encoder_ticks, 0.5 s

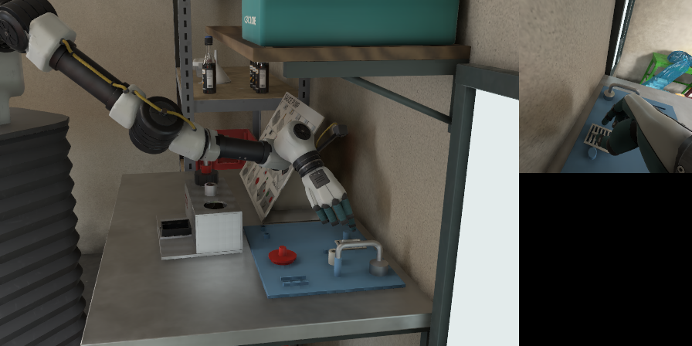R joints 22 45 43 -4 -70 131, 334 -782 62, 30 -35 -89, -76 -65 0, 9, tips 15 30 125, 15 63 125, 6 44 74, -10 40 66, -21 39 60. Torso joints 394. Base. Camera -728 -1208 517, 81 51 -29, 53 -85 0
2294,2565,2540,2006,1250,3536,9,15,30,125,15,63,125,6,44,74,-10,40,66,-21,39,60,394,0,0,2048

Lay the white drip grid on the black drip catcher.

2313,2553,2498,1987,1280,3539,9,15,30,125,15,64,125,6,44,73,-10,40,66,-21,39,59,394,0,0,2048
